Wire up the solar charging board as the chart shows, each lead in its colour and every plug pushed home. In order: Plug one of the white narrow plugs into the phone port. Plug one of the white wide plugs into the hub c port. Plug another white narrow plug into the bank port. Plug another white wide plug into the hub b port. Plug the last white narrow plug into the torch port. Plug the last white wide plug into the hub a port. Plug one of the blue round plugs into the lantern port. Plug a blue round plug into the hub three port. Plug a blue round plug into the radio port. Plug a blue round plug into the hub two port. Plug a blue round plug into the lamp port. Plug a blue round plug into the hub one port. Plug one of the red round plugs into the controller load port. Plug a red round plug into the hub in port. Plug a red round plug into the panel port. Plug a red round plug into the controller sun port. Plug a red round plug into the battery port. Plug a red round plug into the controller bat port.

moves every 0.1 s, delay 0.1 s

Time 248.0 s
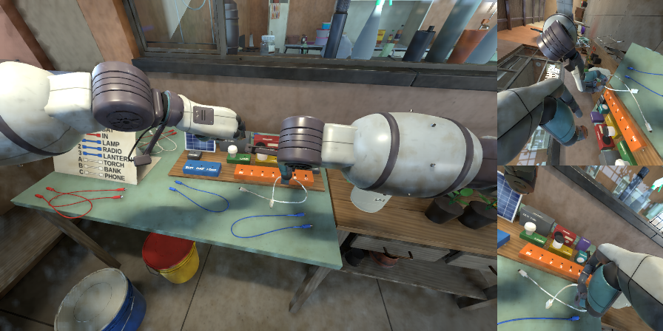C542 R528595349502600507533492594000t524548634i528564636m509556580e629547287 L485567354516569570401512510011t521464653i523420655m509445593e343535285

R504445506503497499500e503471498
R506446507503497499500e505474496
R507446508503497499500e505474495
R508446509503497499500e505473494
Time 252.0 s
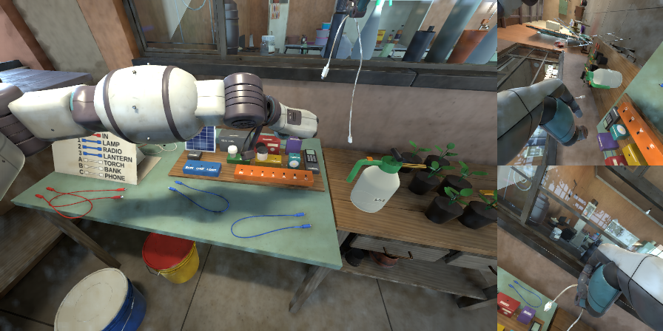C542 R566503397504596529514471595000t524548634i528564636m509556580e631511281 L536574366516569570401512510011t521464653i523420655m509445593e385539323

R503505504 L553509517e550509521
L550513520e550510518
L542514526e542510513
L532518529e533511509
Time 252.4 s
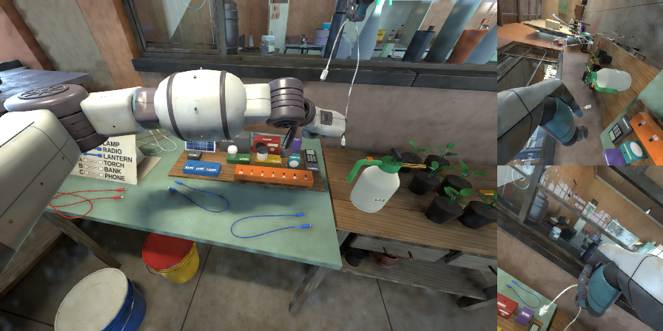C542 R567505399504596529514471595000t524548634i528564636m509556580e631512281 L557578373516569570401512510011t521464653i523420655m509445593e407542331

L520518531e522510505
L510519530e514510503
L505516526e507509501
L503514521e506507501
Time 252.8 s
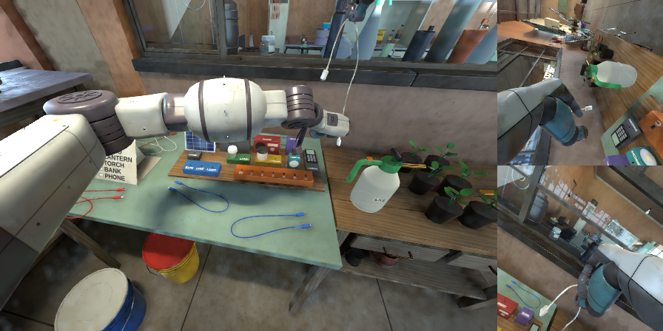C542 R567505399504596529514471595000t524548634i528564636m509556580e631512281 L565586385516569571401512511011t521464653i523420655m509445593e418546334

L502507513e502504500
Le500502500
hold
hold
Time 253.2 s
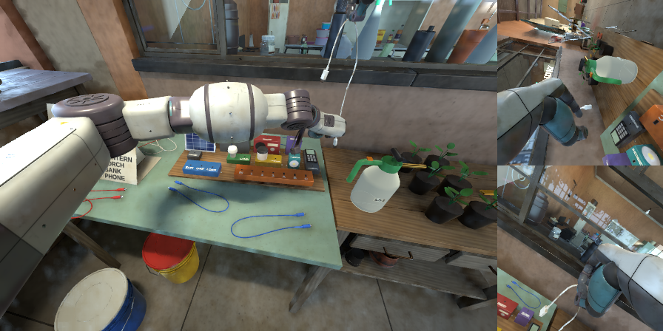C542 R567505399504596529514471595000t524548634i528564636m509556580e631512281 L566588389516569571401512511011t521464653i523420655m509445593e420547334

hold
hold
hold
hold
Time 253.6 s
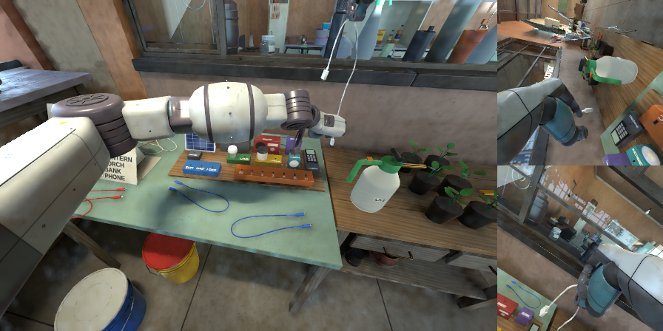C542 R567505399504596529514471595000t524548634i528564636m509556580e631512281 L566588389516569571401512511011t521464653i523420655m509445593e420547334

hold
hold
hold
hold
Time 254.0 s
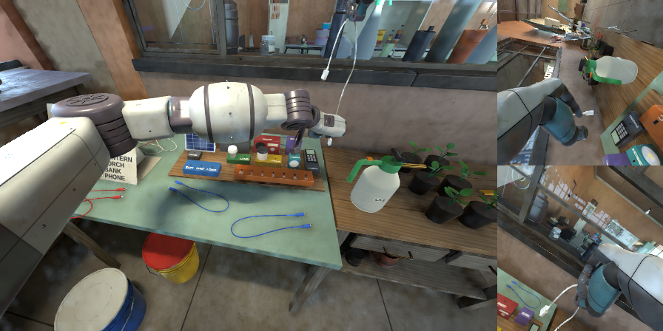C542 R567505399504596529514471595000t524548634i528564636m509556580e631512281 L566588389516569571401512511011t521464653i523420655m509445593e420547334

hold
hold
hold
hold
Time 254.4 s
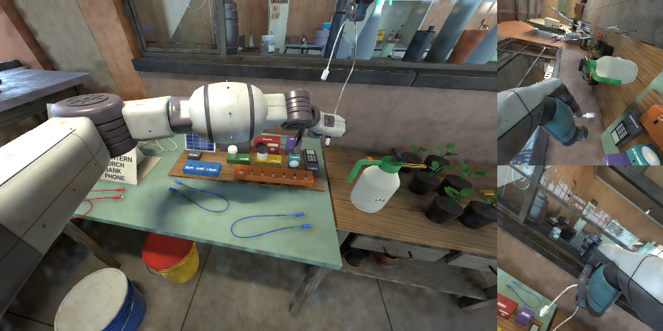C542 R567505399504596529514471595000t524548634i528564636m509556580e631512281 L566588389516569571401512511011t521464653i523420655m509445593e420547334

hold
hold
hold
hold
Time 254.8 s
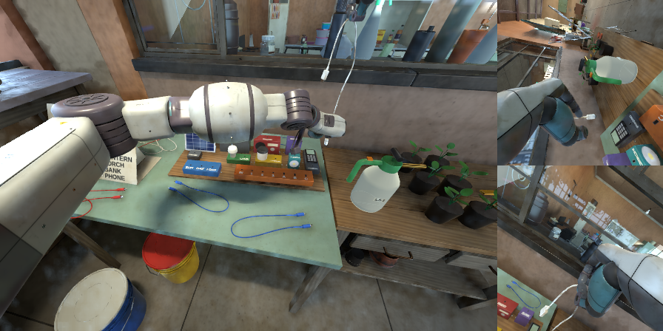C542 R567505399504596529514471595000t524548634i528564636m509556580e631512281 L566588389516569571401512511011t521464653i523420655m509445593e420547334

hold
hold
hold
hold
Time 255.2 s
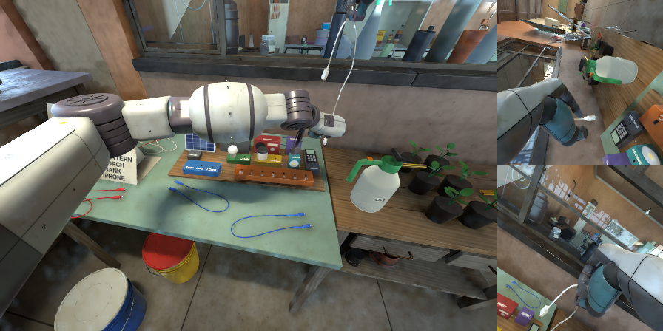C542 R567505399504596529514471595000t524548634i528564636m509556580e631512281 L566588389516569571401512511011t521464653i523420655m509445593e420547334

hold
hold
hold
hold
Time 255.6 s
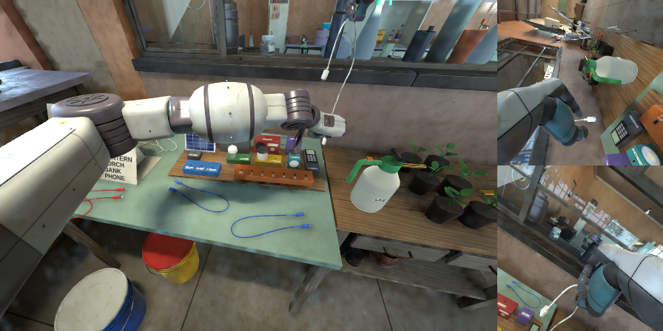C542 R567505399504596529514471595000t524548634i528564636m509556580e631512281 L566588389516569571401512511011t521464653i523420655m509445593e420547334

hold
hold
hold
hold
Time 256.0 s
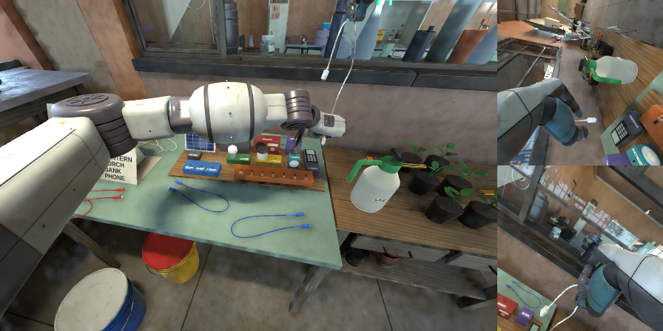C542 R567505399504596529514471595000t524548634i528564636m509556580e631512281 L566588389516569571401512511011t521464653i523420655m509445593e420547334

hold
hold
hold
hold
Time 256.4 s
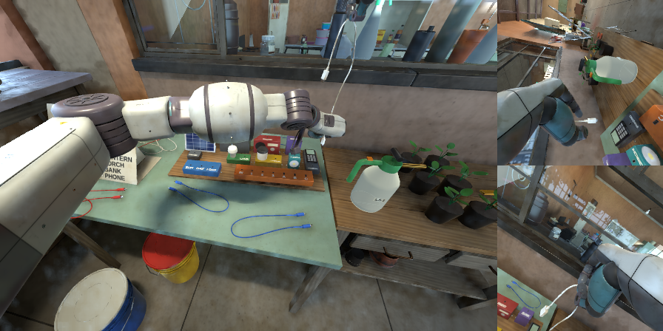C542 R567505399504596529514471595000t524548634i528564636m509556580e631512281 L566588389516569571401512511011t521464653i523420655m509445593e420547334

hold
hold
L505502503
L510504507500500499500
L514508510499500499500
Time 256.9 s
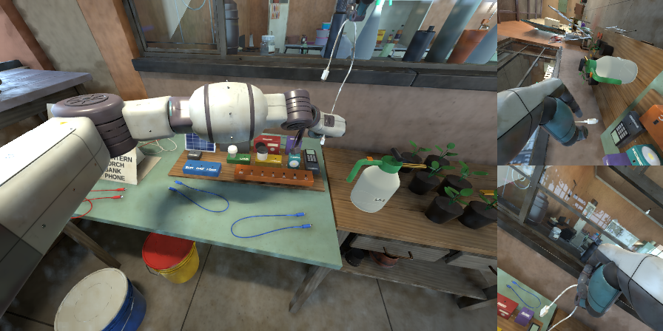C542 R567505399504596529514471595000t524548634i528564636m509556580e631512281 L567588390516569571401512511011t521464653i523420655m509445593e420548335

L513510513499499499500
L510511513499500498500
L505512512
L498509511500500499500
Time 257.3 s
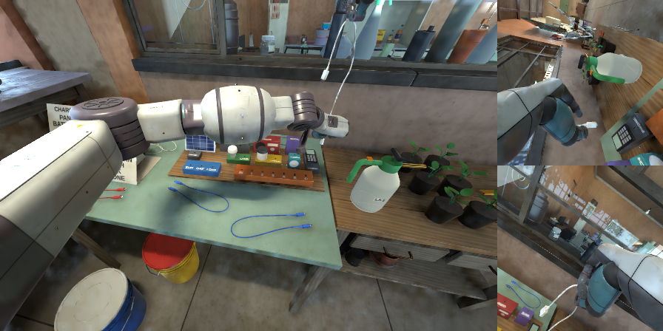C542 R567505399504596529514471595000t524548634i528564636m509556580e631512281 L572592394517569570402514510011t521464653i523420655m509445593e426550335

L495506508
L493503505499500499500
L494502502
L496501500
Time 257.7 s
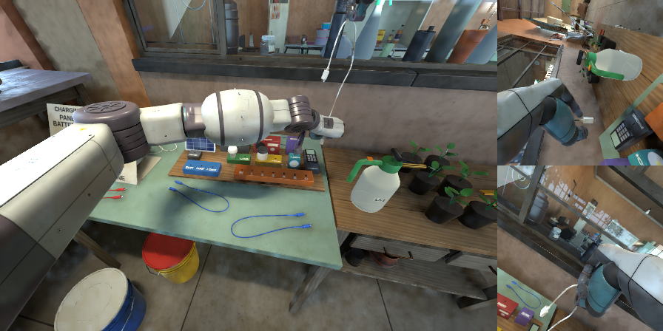C542 R567505399504596529514471595000t524548634i528564636m509556580e631512281 L571595398518570569402515510011t521464653i523420655m509445593e426552335

hold
L500500500
hold
hold
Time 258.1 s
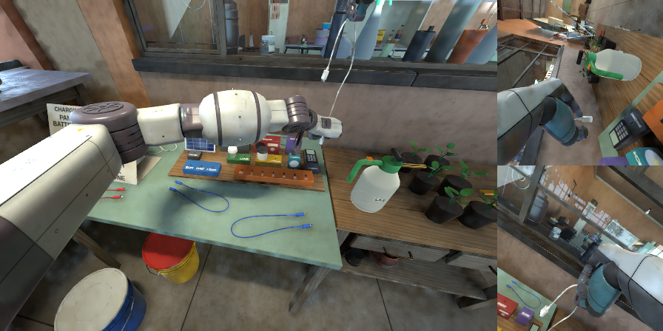C542 R567505399504596529514471595000t524548634i528564636m509556580e631512281 L570595398518570569402516510011t521464653i523420655m509445593e424552335

hold
L500500501
L500500503
hold
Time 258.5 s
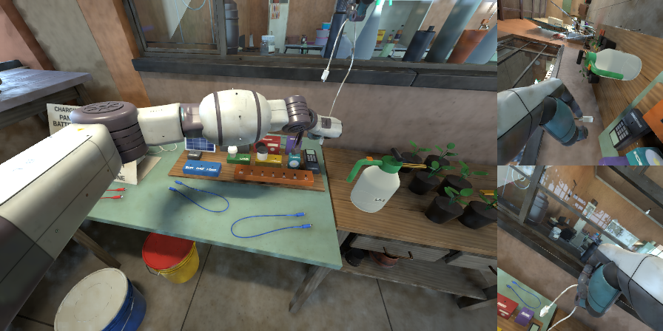C542 R567505399504596529514471595000t524548634i528564636m509556580e631512281 L570595398518570569402516510011t521464653i523420655m509445593e425552335

hold
hold
L500500500
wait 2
Lt500496500i500503500
L501500500t500495500i500504500
L502500500t500495500i500505500
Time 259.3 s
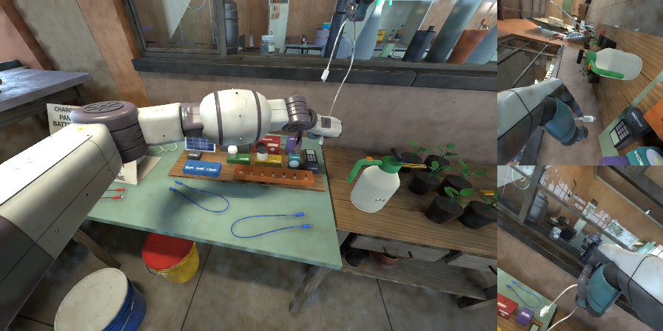C542 R567505399504596529514471595000t524548634i528564636m509556580e631512281 L570595399518570569402516510009t521462653i523421655m509445593e425552335

Lt500496500i500505500
L502500500t500496500i500505500
Lt500496500i501505500
L501500499t500496500i501505500
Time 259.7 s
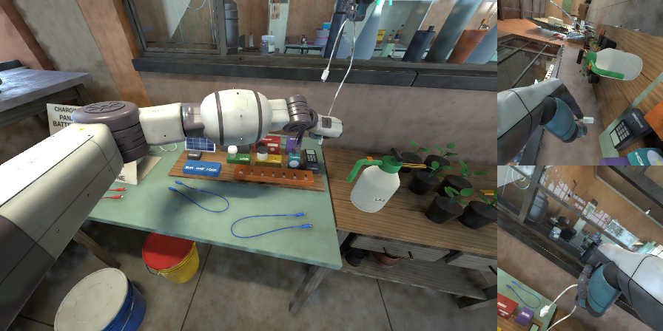C542 R567505399504596529514471595000t524548634i528564636m509556580e631512281 L571595399518570569402516510001t521458653i524427655m509445593e425552335

Lt500496500i501505500e500498500
Lt500496500i500505500
Lt500498499i500502499
Lt501495498i501505498m500500498
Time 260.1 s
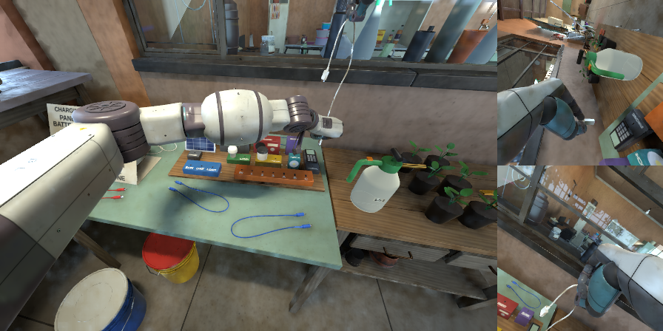C542 R567505399504596529514471595000t524548634i528564636m509556580e631512281 L571596398518570569402516510000t521454654i525431656m509445593e426551335

Lt501489497i502511496m500501496
Lt501488497i502512497
R500502500 L500502500m500500496
R499514499 L499511500501502500500m500500496
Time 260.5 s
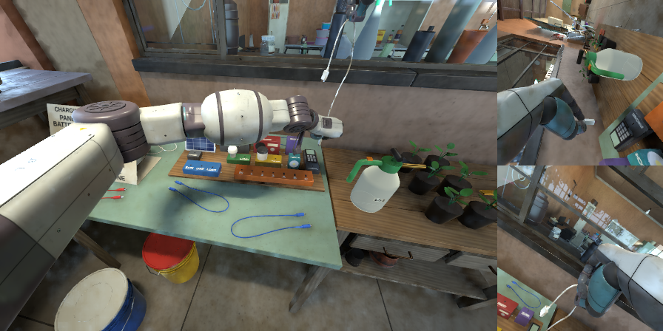C542 R567505399504596529514471595000t524548634i528564636m509556580e631512281 L571596398518570569402516510000t521453653i525432655m509446589e426551335

R499529499 L498521499501504499500m500500496
R498541499 L496531499501506499500m500500496
R498545499e510521495 L496535500501506499500
R498540499e509516494 L497534500501506499500m500500496
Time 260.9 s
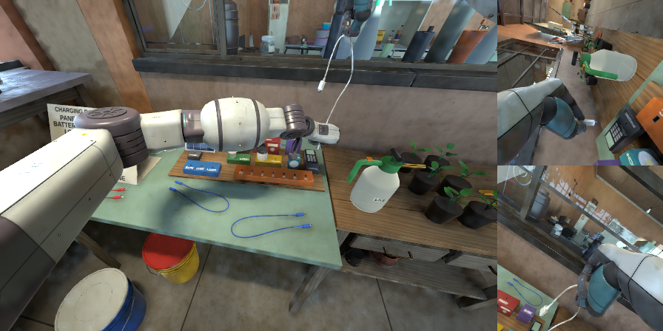C542 R566515399504596529514470594000t524548634i528564636m509556580e633518280 L570603398522569569403516515000t521454653i525433656m509446585e424555335

R499532499 L499530499501506499500e498507499
R499526499 L499525499501506499500m500500497e500503500
R500519499 L499519500501505499500m500499498e501499500
R500516499 L499517499501503499500e501500500
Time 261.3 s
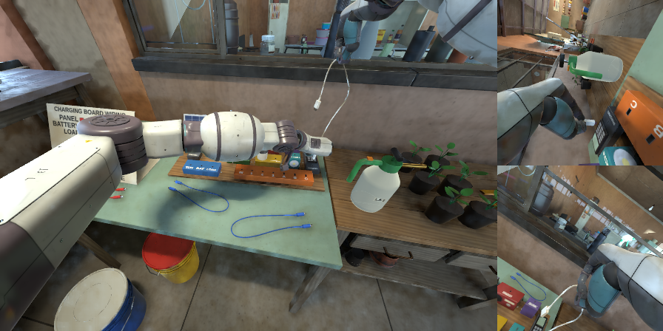C542 R566529398504596529514470594000t524548634i528564636m509556580e636523278 L570615398529567568404517524000t521454653i525433656m509446581e423558334

R500513500 L500512500501502499500e501500500
L500506500e500499500
R500502500 Le502499501
Le500499500
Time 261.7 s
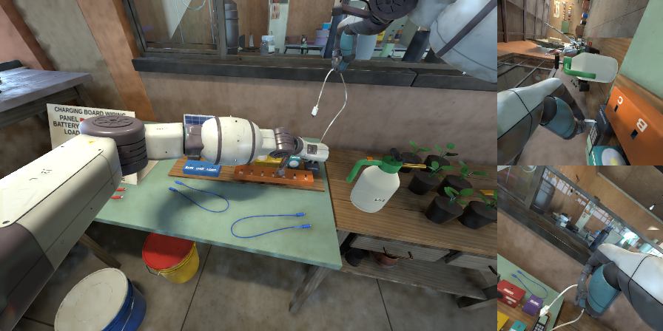C542 R566535398504596529514471594000t524548634i528564636m509556580e637526278 L570621398532566568405518527000t521454653i525433656m509445579e424559334

Le500499500
Le500500500
Le500500500
Le500500500
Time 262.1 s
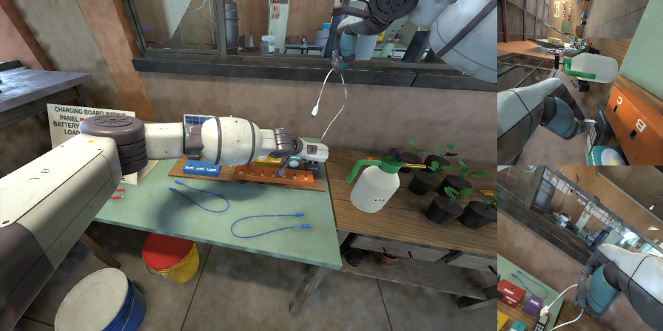C542 R566535398504596529514471594000t524548634i528564636m509556580e637526278 L570621398532566568405518527000t521454653i525433656m509445579e424559334

Le500500500
Le500500500
Le500500500
hold
L501502499499502500500
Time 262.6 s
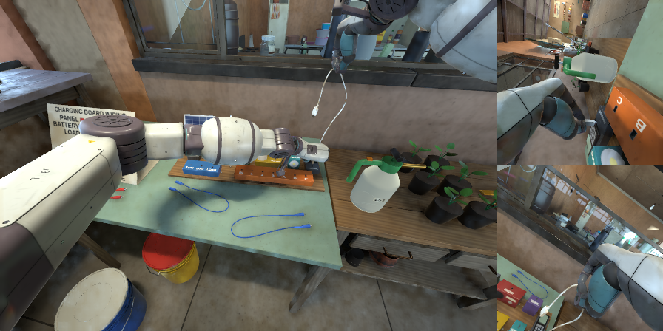C542 R566535398504596529514471594000t524548634i528564636m509556580e637526278 L570621398532566568405518527000t521454653i525433656m509445579e424559334

L500504499497504500500
L500503499497504499500
L499503500497503499500
L499503500
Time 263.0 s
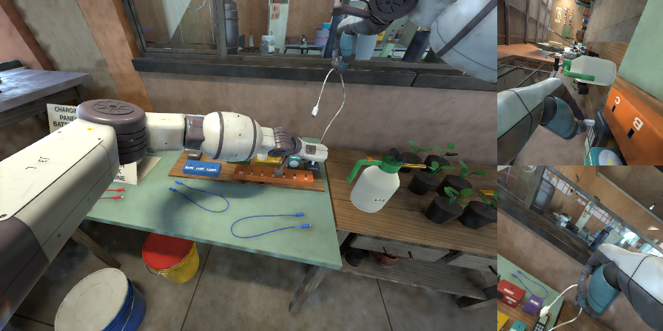C542 R566535398504596529514471594000t524548634i528564636m509556580e637526278 L570622397536568564407520531000t521454653i525433656m509445579e425551335

L500501502
L501503500
L502502502
L502502502
